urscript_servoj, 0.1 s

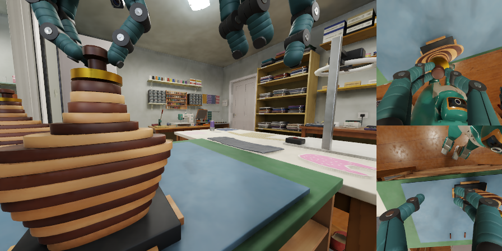R joints 130 63 -68 121 123 -95 -26, 332 -89 1105, 0 1 -100, -45 89 1, 58, tips 0 -38 145, 12 37 146, -12 37 147. L joints 118 60 -54 119 -61 105 10, 347 103 1104, 0 0 -100, 13 -99 0, 17, tips 0 17 145, 12 -16 146, -12 -18 146. Torso joints 432. Base. Head 0 5. Camera 195 0 1033, 100 0 -9, 0 -100 0
servoj([2.2656, 1.0989, -1.1921, 2.1174, 2.1535, -1.6572, -0.4505]) # right
rq_move(139) # right
set_thumb([0.000, -0.038, 0.145]) # right
set_index([0.012, 0.037, 0.146]) # right
set_middle([-0.012, 0.037, 0.147]) # right
servoj([2.0546, 1.0414, -0.9482, 2.0822, -1.0684, 1.8396, 0.1797]) # left
rq_move(220) # left
set_thumb([0.000, 0.017, 0.145]) # left
set_index([0.012, -0.016, 0.146]) # left
set_middle([-0.012, -0.018, 0.146]) # left
set_torso([0.432])
set_base([0.000, 0.000, 0.0000])
set_head([-0.0003, 0.0874])

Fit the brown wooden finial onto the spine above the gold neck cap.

servoj([2.2708, 1.1003, -1.1892, 2.1153, 2.1565, -1.6610, -0.4498]) # right
rq_move(138) # right
set_thumb([0.000, -0.037, 0.145]) # right
set_index([0.012, 0.036, 0.147]) # right
servoj([2.0583, 1.0383, -0.9417, 2.0834, -1.0671, 1.8439, -0.3390]) # left
rq_move(250) # left
set_thumb([0.000, 0.005, 0.141]) # left
set_index([0.012, -0.006, 0.142]) # left
set_middle([-0.012, -0.007, 0.143]) # left
set_torso([0.431])
set_head([-0.0003, 0.0903])
